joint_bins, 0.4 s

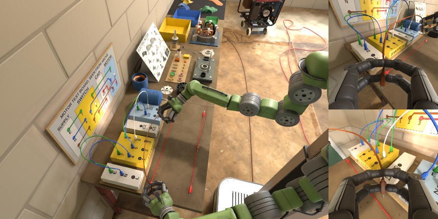R joints 11 -2 74 23 75 -77 49, 694 -133 144, 60 62 -50, 69 -72 -7, 0, tips 17 -5 128, 18 4 129, -18 11 128, -18 -12 129. L joints 27 -7 77 21 90 -90 37, 644 245 135, 63 -65 -43, -71 -71 4, 0, tips 18 5 129, 18 -4 129, -18 -12 129, -18 11 129. Torso joints 739. Base. Camera 497 532 1042, 16 -63 -76, -97 -24 -1

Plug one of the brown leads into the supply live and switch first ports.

104 120 91 155 175 194 60 0 128 128 128 128 128 128 128 128 128 128 128 128 120 138 91 137 171 181 75 0 128 128 128 128 128 128 128 128 128 128 128 128 128 128 128 128
